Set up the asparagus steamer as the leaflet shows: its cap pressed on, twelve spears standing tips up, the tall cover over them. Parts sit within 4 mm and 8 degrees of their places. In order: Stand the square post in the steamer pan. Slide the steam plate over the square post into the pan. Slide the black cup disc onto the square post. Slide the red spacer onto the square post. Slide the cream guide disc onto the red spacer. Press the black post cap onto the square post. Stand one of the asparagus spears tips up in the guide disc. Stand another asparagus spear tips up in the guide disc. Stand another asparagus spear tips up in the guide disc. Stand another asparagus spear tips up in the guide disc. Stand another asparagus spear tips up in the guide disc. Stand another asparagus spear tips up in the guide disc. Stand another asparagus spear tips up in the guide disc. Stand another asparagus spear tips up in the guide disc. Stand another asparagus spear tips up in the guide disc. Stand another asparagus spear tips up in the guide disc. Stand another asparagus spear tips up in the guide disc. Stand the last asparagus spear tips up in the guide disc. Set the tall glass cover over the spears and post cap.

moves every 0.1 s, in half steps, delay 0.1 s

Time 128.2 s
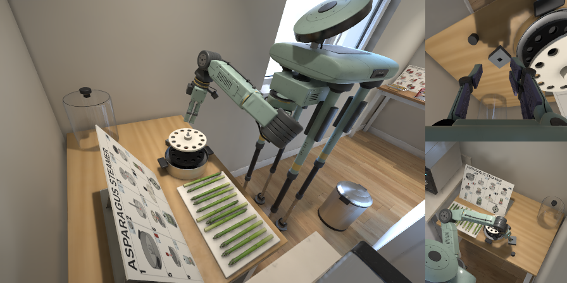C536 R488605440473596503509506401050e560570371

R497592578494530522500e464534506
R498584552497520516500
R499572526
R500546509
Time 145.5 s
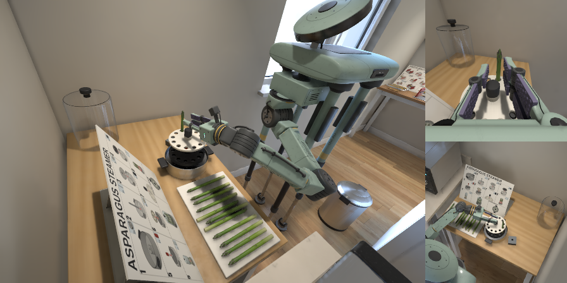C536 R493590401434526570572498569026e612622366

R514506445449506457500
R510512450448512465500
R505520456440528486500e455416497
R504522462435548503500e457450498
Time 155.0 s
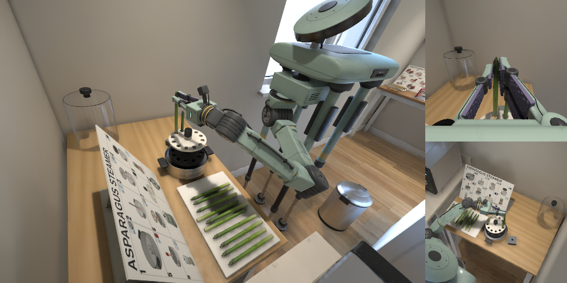C536 R479573407431506572572498569010e599615362

R501556498
R500564500
R501562498e515536511
R500552500
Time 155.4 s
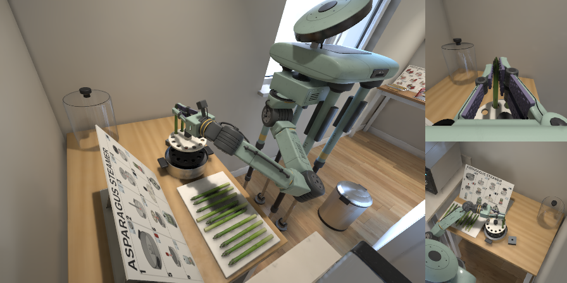C536 R479585407431506572572498569010e601624365

R500540500
R500522500
hold
hold
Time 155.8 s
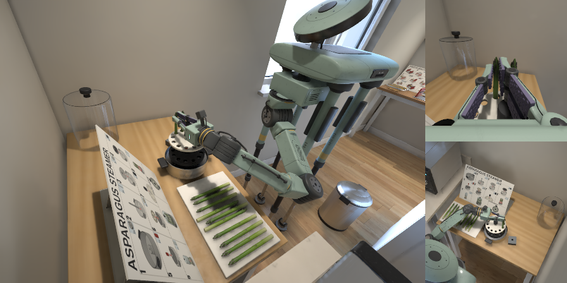C536 R480592407431506572572498569010e603629366

R500500500
R500500500500500500508
hold
hold
hold
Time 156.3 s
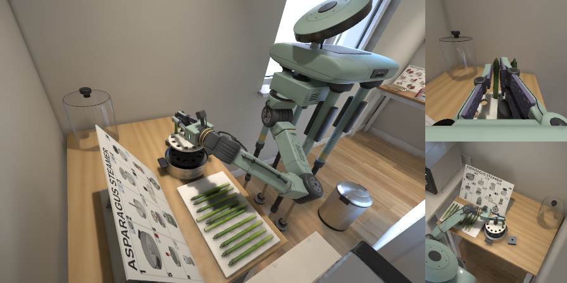C536 R480592407431506572572498569017e603629366

R502500496
R515498481
R528496462498500499508
R531494446495500496500
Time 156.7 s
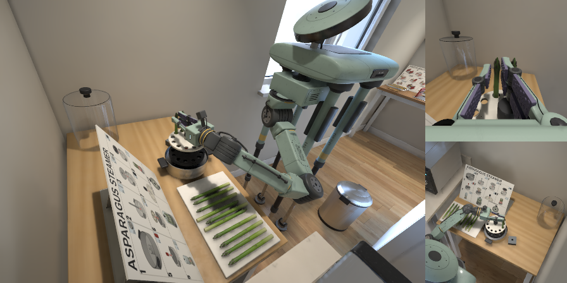C536 R481592405431506572572498569018e604629367

R526496439490500489500
R521500439474502475500e510412478
R519508445459504464500e508366473
R516512450443508467500e490364478
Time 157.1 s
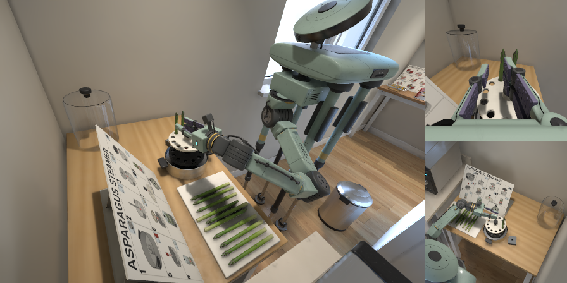C536 R487591393432519571572498569026e607621365

R515516452430518479500
R514516460425534496500e466414493
R513516466422548508500e464434497
R511516472424560516500e457452498
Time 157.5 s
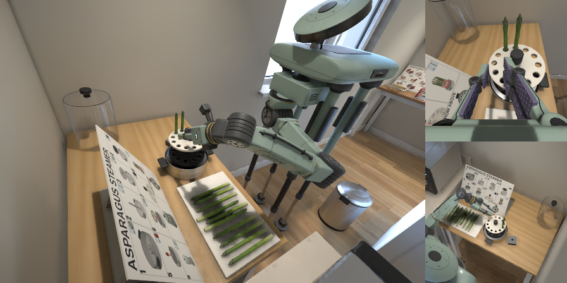C536 R490594383446560560581517556026e603597362

R508518473427570519500e459472499
R507518475434576520500e461480499
R509516476437582517500e458478500
R510516478443586513500e460482501
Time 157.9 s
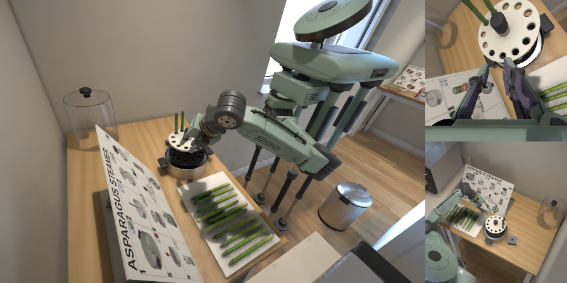C536 R492598377462581544590544496026e595590361

R509518480447588509500e467466505
R510520478449592505500e480438510
R510520478453594501500e483430514
R510518478460596497500e480438515
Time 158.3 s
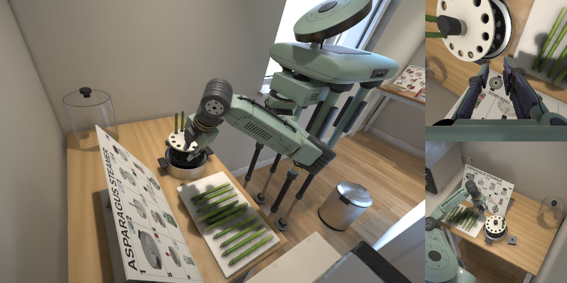C536 R495601373480594528561535429026e589582362

R509520480468596494500e479458512
R509522480472602494500e482466511
R509522480478604494500e480484506
R509522480485608495500e487488505
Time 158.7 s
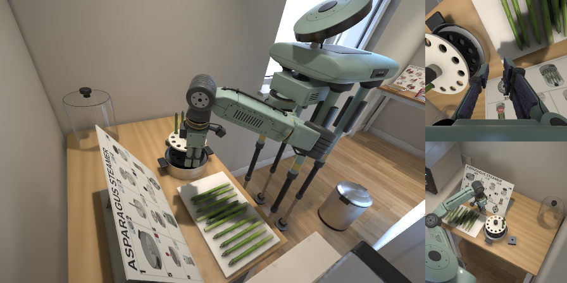C536 R497606368497599512498512401026e585572365

R508524484493608497500e495494502
R508524484498606499500e502510496
R508526484504608502500e510506498
R508528484505610503500e512510497
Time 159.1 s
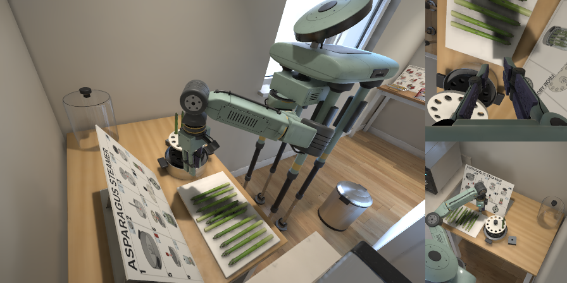C536 R498610364505600503428506431026e583572365

R507524485505608504500e514506498
R505526489505610504500e512508497
R508528488505610504500e510518493
R508530488505610503500e509516495
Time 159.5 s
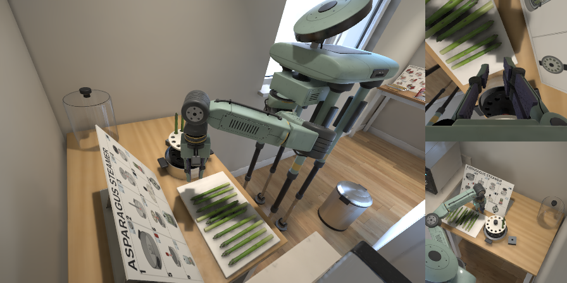C536 R500616361505600503400505502026e585573365

R505532489505604503500e510508498
R504536491505594504500e509518495
R504542491505578504500e510532492
R503544493504548502500e506534492
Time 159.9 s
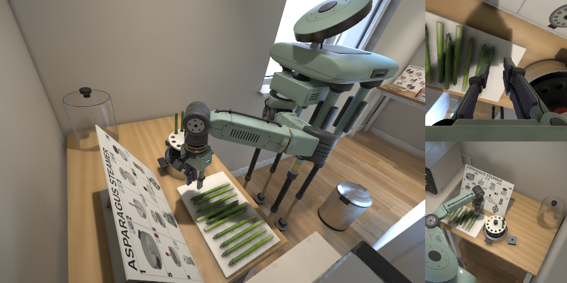C536 R501623359505600503429502571026e587577363

R502542496502524501500e503522495
R500524500e503512497
R502508501
hold
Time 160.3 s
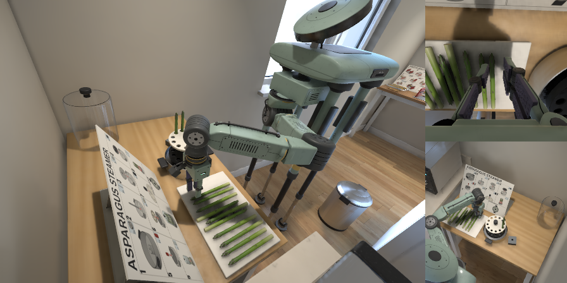C536 R502631358505600504447500585026e588582362

hold
R500512500498500499500
R501522498
R501522498
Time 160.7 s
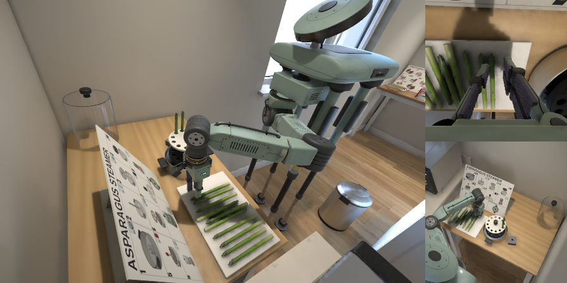C536 R502632358505600503447500585026e588582362

R499514502
R495508511
R490502517
R491498514
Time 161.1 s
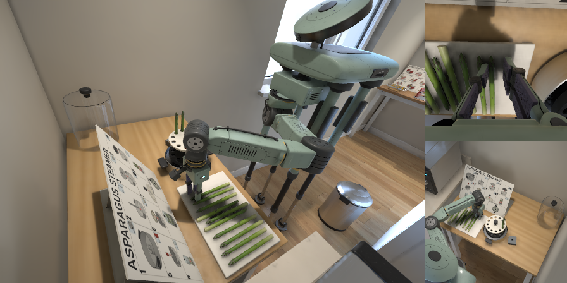C536 R501635359505600503447500585026e588584362

R497498507
R501498498
R503498493
R503504493
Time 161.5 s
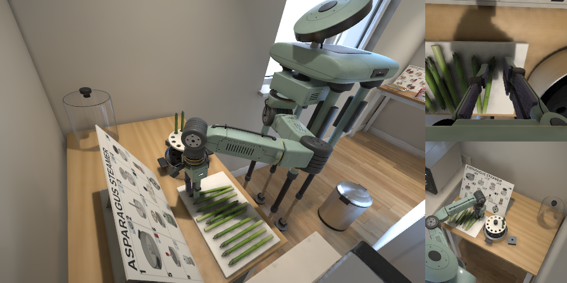C536 R500635360505600503447501585026e587584362

R503510497
R501510498
R500506500500500500482
R500502500
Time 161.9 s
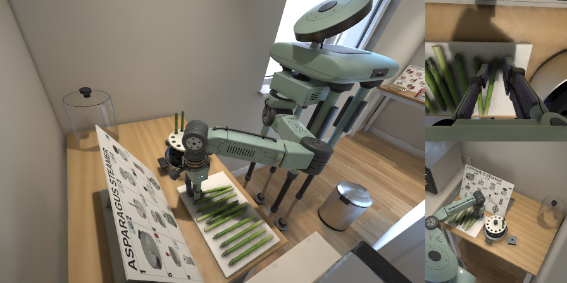C536 R501636360505600503447500585026e588585362

hold
hold
hold
hold
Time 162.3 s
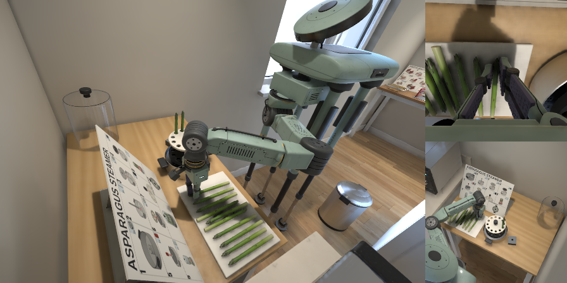C536 R501636360505600503447500585011e588585362

hold
R500502500500500500497
hold
hold
hold
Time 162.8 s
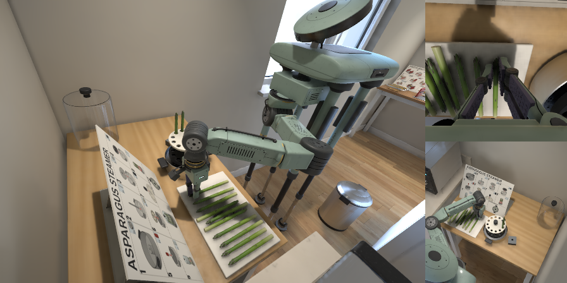C536 R501637360505600503447500585010e588586362

hold
R500476500e498480504
R499448502500496500500e499468506
R498420504503480503500e503460508
R495408506507462508500e503460508
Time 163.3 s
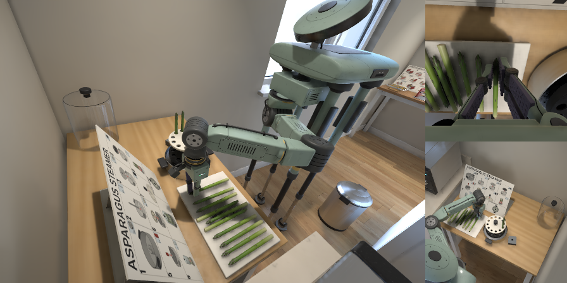C536 R501631360505600503446500584010e587582362

R493406510512442508500e507460510
R491410514518428508500e511464509
R491422514521420507500e516470509
R491430514524414505500e518474508
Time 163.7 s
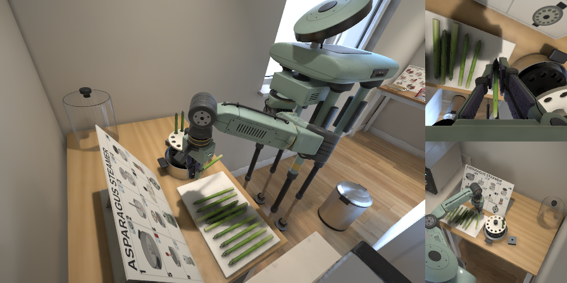C536 R500612362497599511419491558010e589574364

R491434516530412503500e518474508
R491438516533414500500e520474509
R490438517537414497500e519474511
R489438519538414493500
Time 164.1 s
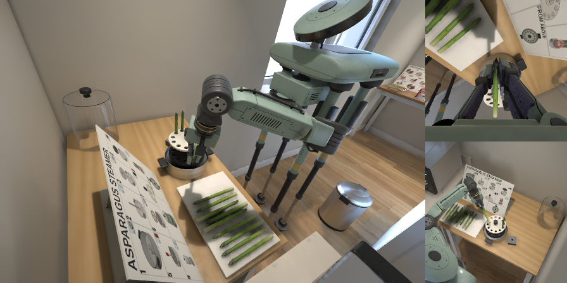C536 R498598365483595525401483496010e593568366

R489440519542416491500e511498501
R488438521545418488500e505516494
R488442521549422485500e501514494
R485442522552422482500e501516494
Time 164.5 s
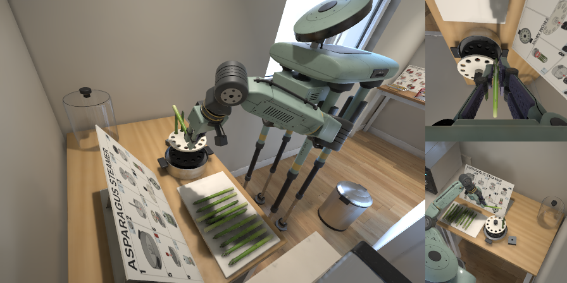C536 R495585369469587537422499437010e595566367

R485442524553426480500e501516494
R486442525557428478500e499520493
R486444526560432475500e493520492
R485444528564434472500e493522492
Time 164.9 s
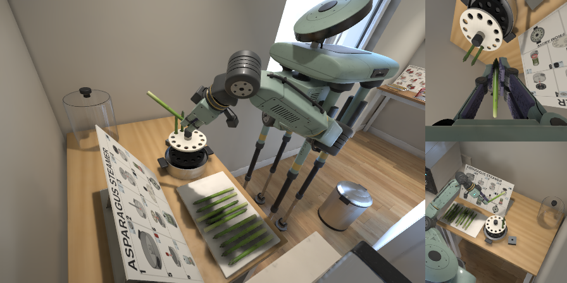C536 R493572374457576549468537413010e595569366

R482446529564436470500e491524491
R484448530567440469500e495526491
R483450532571444466500e495528491
R481452531574448464500e491532491
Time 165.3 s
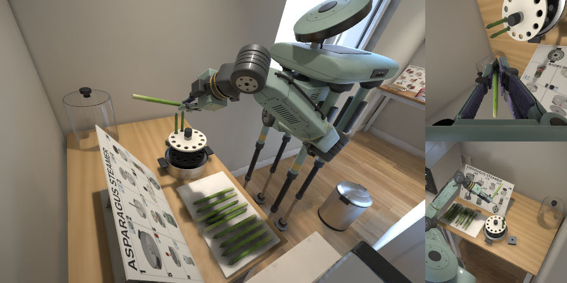C536 R489561380446561558517575436010e594574364

R480456535576452460500e484542491
R479462536576456460500e489544491
R479468536578460459500e489546491
R478476538582462456500e491552491
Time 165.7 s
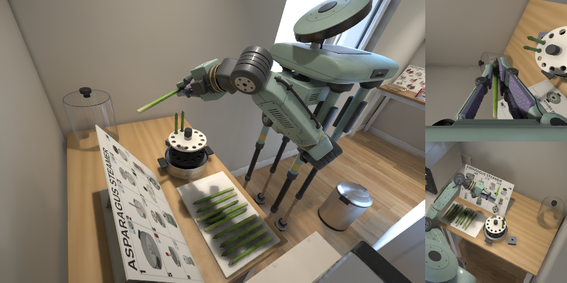C536 R485552387439544566553584493010e592581362

R477492540584468455500e491566491
R478508538582474456500e501566494
R482530534582480456500e504580495
R485552528577484458500e513588500
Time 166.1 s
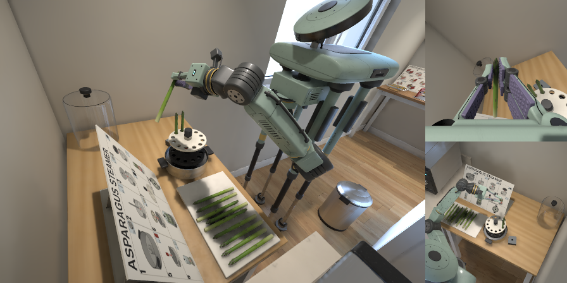C536 R480549396433523571571549551010e590593361

R488576521562490467500
R493588515547494475500
R497578505526498486500
R499558502510500493500
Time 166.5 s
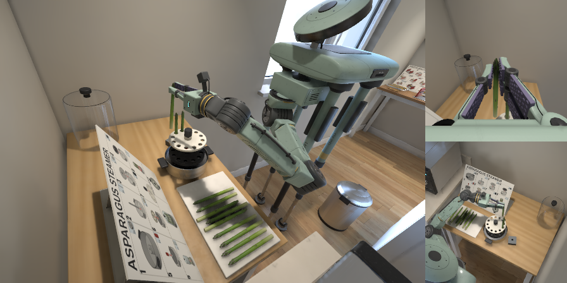C536 R478564400431507572572503569010e594611361

R500530500
R500510500
hold
hold
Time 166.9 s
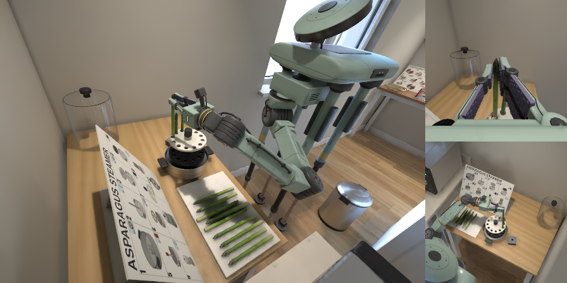C536 R477571400431506572572497570010e596617363

R501512498
R502528496498500499500
R502546496e513522506
R501556498
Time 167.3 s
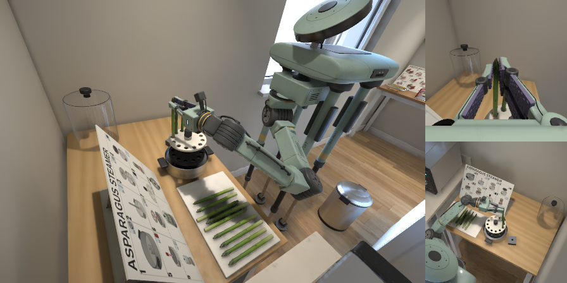C536 R478575400431507572572498570010e596619363

R501562498
R501560498
R500550500
R500538500
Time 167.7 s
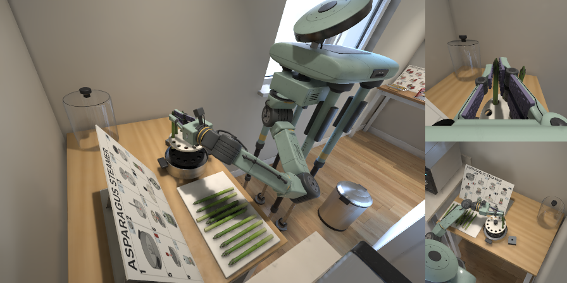C536 R478588400431506572572498570010e599627365

R500520500
hold
hold
hold
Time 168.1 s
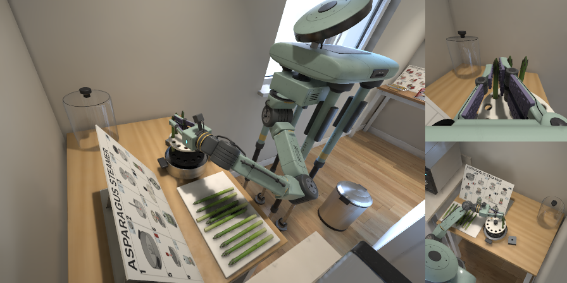C536 R478592400431506572572498569010e599630367

hold
R500500500500500500508
hold
hold
hold
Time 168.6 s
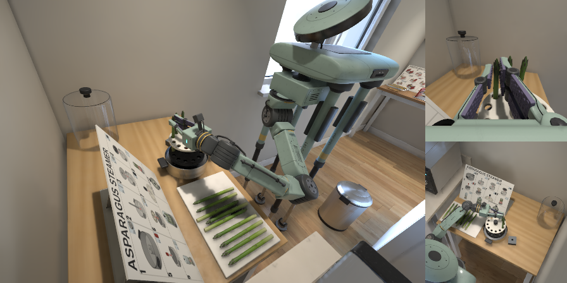C536 R478592400431507572572498569015e599630367

R502500496
R515498483498500499500
R528498467495500496500e523484497
R534500459483500484500e533444486
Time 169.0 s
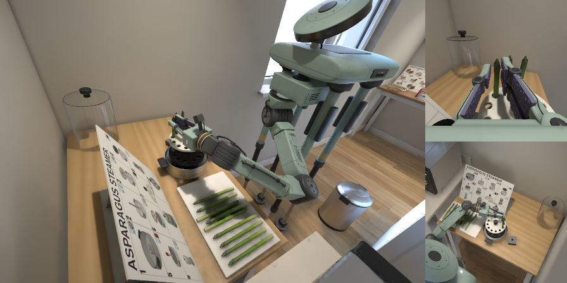C536 R479592398431507572572498569018e600630367

R534506459469502468508
R532510455455502455500
R530514454446504449500
R527516455438510454500e480350491
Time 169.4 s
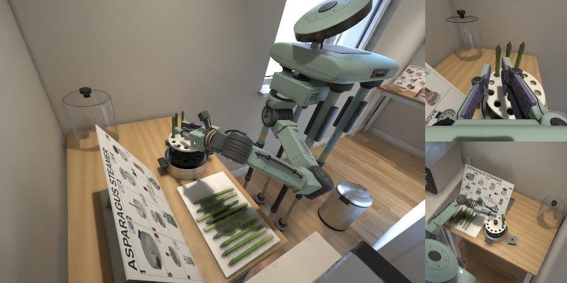C536 R486593389435534568572497570022e605612363

R524518458433520465500e467370500
R522518462430538481500e458402505
R519518464431556492500e455432506
R516516470434574500500e454456505
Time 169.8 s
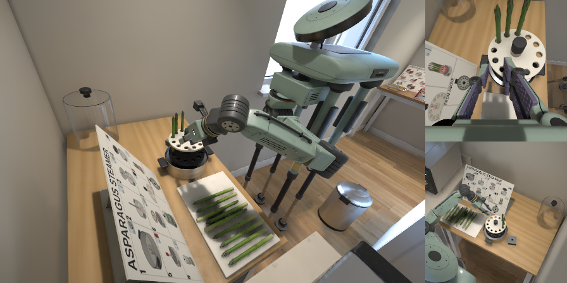C536 R492596380458577548582509557026e599586362

R513516473439584503500e450472503
R511516476446592502500e452478504
R510514478453594498500e465460510
R512516479458600496500e468460512
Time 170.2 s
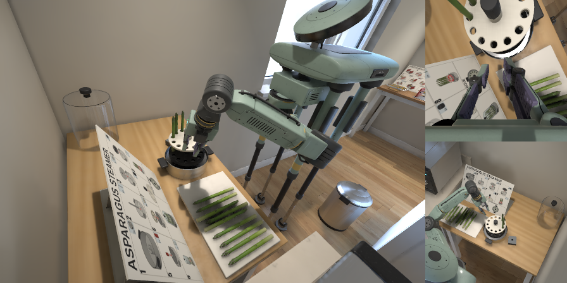C536 R495599374479594528597523496026e590579363

R513516477464602492500e475454515
R511518476473602492500e475472511
R511516476479606493500e480486506
R510518478486608496500e489490504
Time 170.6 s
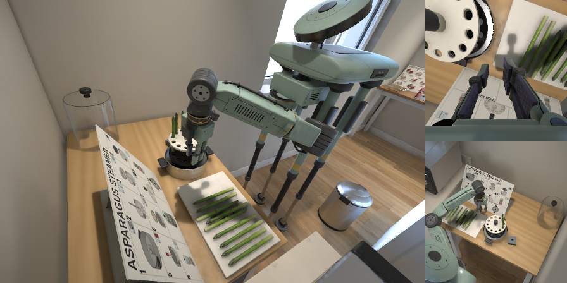C536 R497602369498599511568509427026e584570365

R510518478495612497500e497498501
R510518478500610500500e506498501
R509520480504610502500e508508497
R509520480505610504500e512506497
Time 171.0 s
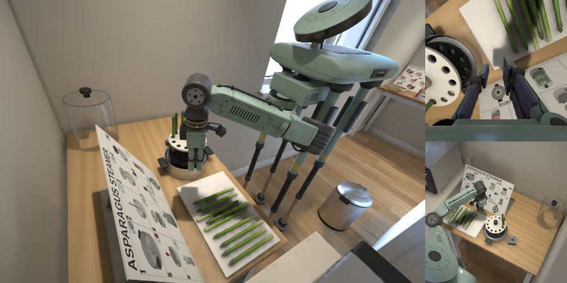C536 R500606365505600504495504400026e583570366

R509522480505614504500e515508496
R509520480505612504500e509510495
R508522482505610503500e512504499
R508524484505610503500e512510497
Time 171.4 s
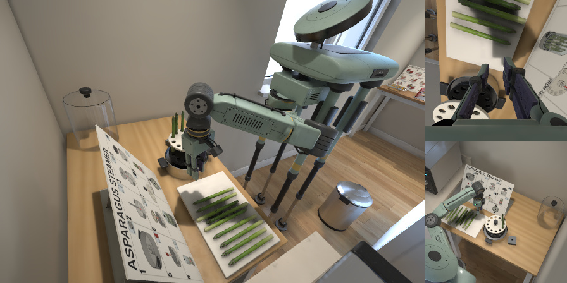C536 R502610360505600503424506436026e586572365

R508522484505612504500e510504498
R507524485506614505500e511510496
R507526485505612503500e507520494
R507530485505610503500e508510497
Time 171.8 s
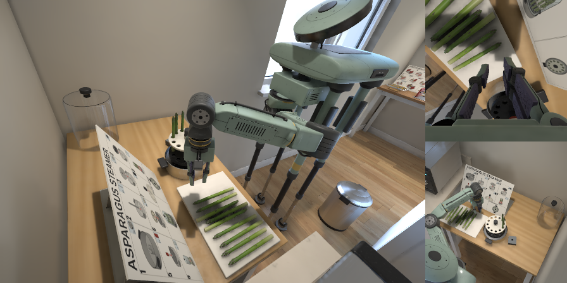C536 R503615357505600503401505511026e588573364

R507534485505608503500e512512497
R509536486505588504500e510522493
R505542489503568503500e510532492
R503546493502538501500e505528494
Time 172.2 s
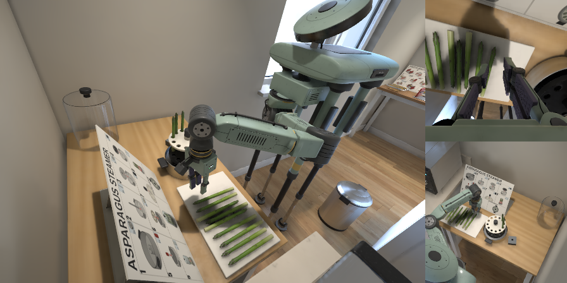C536 R505623354505600503435501576026e590577363

R502546496e504524495
R501530498500502500500
R500510500
hold
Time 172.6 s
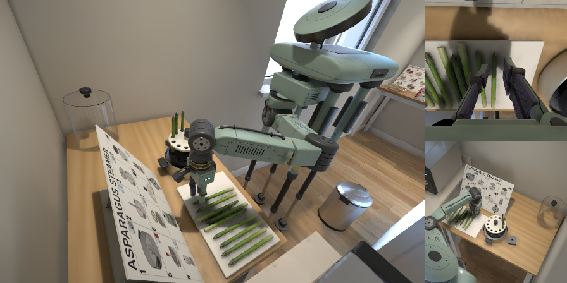C536 R505631353505600503449500586026e591582362

hold
R500510500500504500500
R500520500500506500500
R499524502500506500500
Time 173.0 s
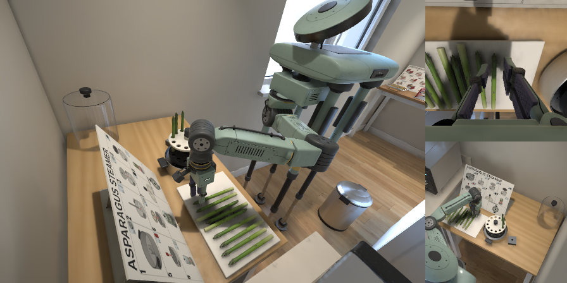C536 R505632353505600503450500586026e591583362

R499520502
R500514500
R501508498500500500482
hold
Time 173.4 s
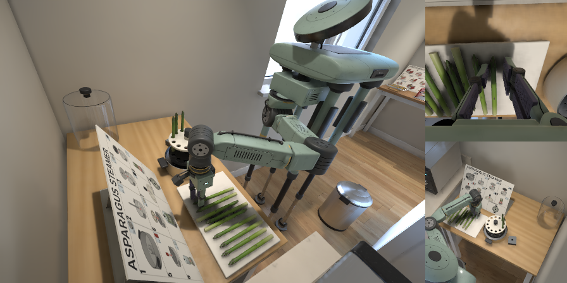C536 R505636353505600503452500588026e591585362

R500502500
hold
hold
hold
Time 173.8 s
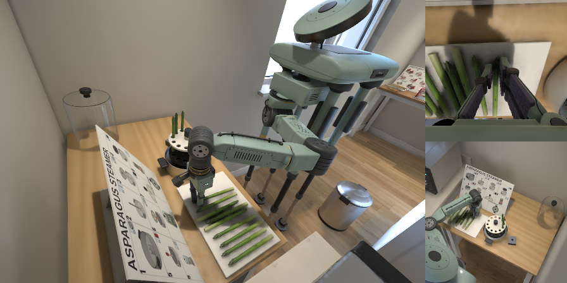C536 R505637353505600503452500588011e591585362

hold
R500500500500500500497
hold
hold
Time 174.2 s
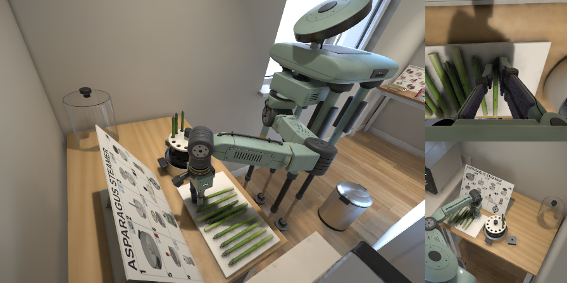C536 R505637353505600503452500588010e591585362

R500476500500498500500
R499448502500494500500e497470505
R496420505500478500500e491452509
R491406509498458499500e485444513
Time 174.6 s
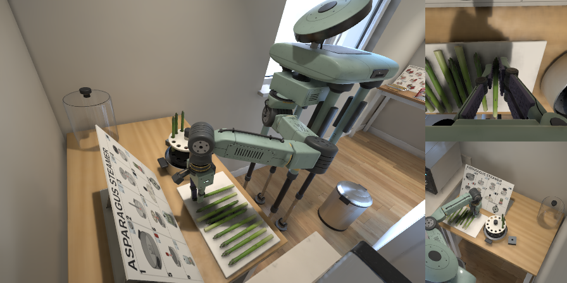C536 R505631353505600503450500587010e591583362

R486408511498438499500e484444515
R484414515502422501500e484444517
R484426515507414503500e491458514
R484434515511410505500e496462514
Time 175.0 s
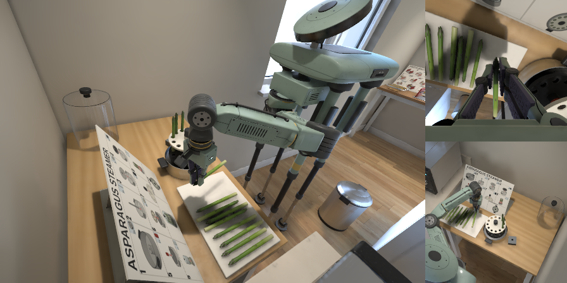C536 R502612355503600504419500559010e588571365

R484438517515408505500e500466513
R483440518520406505500e506470511
R483442518524410505500e511478509
R484444517531412503500e511478509
